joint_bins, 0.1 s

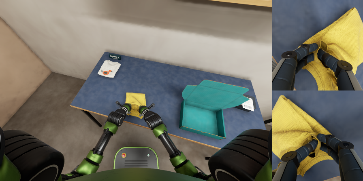R joints -29 -21 111 2 -29 158, 435 -57 46, 42 0 -91, -67 -68 -31, 0, tips 0 -6 146, 12 7 148, -12 10 147. L joints -24 -20 109 11 -30 148, 453 72 45, 42 0 -91, 67 -68 31, 0, tips 0 4 146, 12 -8 148, -12 -9 145. Torso joints 689. Base. Head 0 58. Camera 100 0 880, 53 0 -85, 0 -100 0

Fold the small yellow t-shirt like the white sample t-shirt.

128 128 128 127 128 129 0 128 128 128 128 128 128 128 128 128 128 128 128 128 128 128 0 128 128 128 128 128 128 128 128 128 128 128 128 128 128 128
